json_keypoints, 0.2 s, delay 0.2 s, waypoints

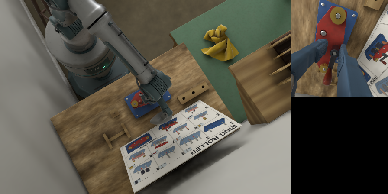R 515 127 97, 0 -3 -100, 100 -1 0, 29. Camera 633 26 1033, -15 9 -98, 52 85 0
{"arm": {"points": [514.0, 131.0, 217.3, 490.2, 127.5, 97.2, 538.8, 127.2, 97.4]}}

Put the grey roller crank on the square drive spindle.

{"arm": {"points": [515.8, 130.9, 229.3, 491.8, 127.4, 109.3, 540.3, 127.8, 109.4]}}
